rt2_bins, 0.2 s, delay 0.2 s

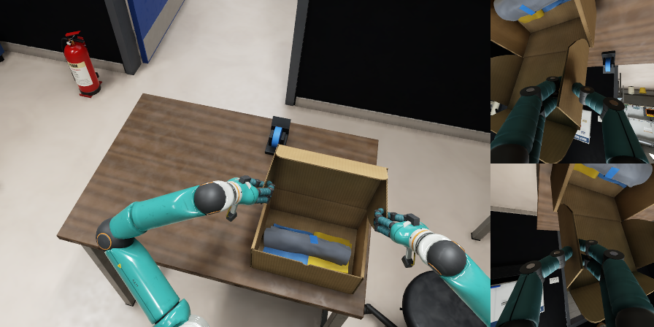R 503 -181 279, 68 40 -62, -44 89 10, 0, tips 0 -7 144, 12 9 147, -12 7 146. L 509 143 277, 68 -40 -62, 44 89 -10, 0, tips 0 8 144, 12 -9 147, -12 -7 146. Base. Camera -82 41 1184, 58 15 -80, 27 -96 1

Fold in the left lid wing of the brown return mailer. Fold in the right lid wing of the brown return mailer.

0 125 134 126 130 127 118 255 128 128 128 128 127 127 128 128 128 125 122 126 124 127 136 255 128 128 128 128 129 128 128 128 128 128 128 128
